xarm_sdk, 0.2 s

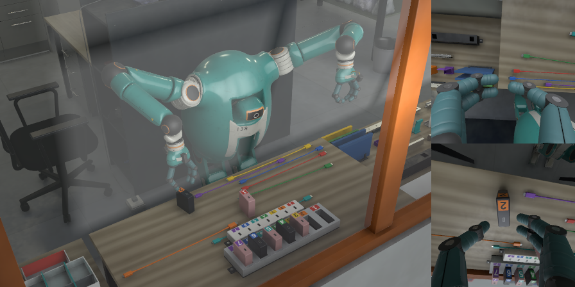R 335 -436 121, 14 3 -99, -20 98 0, 46, tips 0 -32 145, 12 31 147, -12 31 147. L 399 283 246, 15 0 -99, 0 -100 0, 14, tips 0 16 130, 12 -15 131, -12 -15 131. Base. Camera 1614 -1067 1233, -71 43 -55, 54 84 -4
right.set_servo_cartesian([334.9, -435.6, 121.0, -180.0, 8.5, -168.6])
right.set_gripper_position(310)
right.move_thumb(0.0, -32.1, 145.3)
right.move_index(11.5, 30.9, 146.6)
right.move_middle(-11.5, 30.9, 146.8)
left.set_servo_cartesian([399.3, 282.8, 246.1, -179.9, -8.6, 0.0])
left.set_gripper_position(96)
left.move_thumb(0.0, 16.3, 129.7)
left.move_index(11.5, -15.1, 130.6)
left.move_middle(-11.5, -15.1, 130.6)
base.move(0.0, 0.0, 0.0)

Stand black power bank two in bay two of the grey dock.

right.set_servo_cartesian([332.9, -435.4, 105.0, -179.9, 8.4, -168.6])
right.set_gripper_position(239)
right.move_thumb(0.0, -29.1, 145.2)
right.move_index(11.5, 27.9, 146.6)
right.move_middle(-11.5, 26.9, 146.8)
left.set_servo_cartesian([399.2, 282.7, 246.1, -179.9, -8.6, 0.0])
left.move_thumb(0.0, 16.2, 129.8)
left.move_index(11.5, -14.6, 130.7)
left.move_middle(-11.5, -14.6, 130.7)
